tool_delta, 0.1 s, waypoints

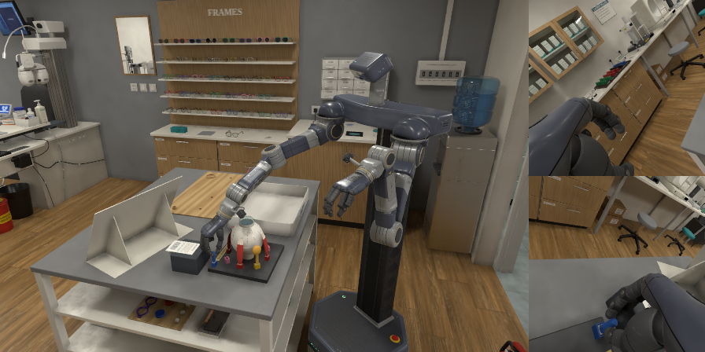R -203 765 1127, 2 100 -8, -89 -2 -46, 11, tips 15 34 125, 24 58 126, 6 62 125, -10 42 60, -21 40 53. L 210 518 967, -32 92 -21, 73 39 57, 39, tips 15 -20 124, 24 -74 125, 6 -73 125, -10 -40 66, -22 -39 59. Base. Camera 1688, -1 38 93, 100 2 0

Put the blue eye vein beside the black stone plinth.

R497497473500499500527t500484500i499515500m500516500r500499503l500498503 L500500499500500500499t500500500i500500500m500499500r500500500l500499500 B500499500
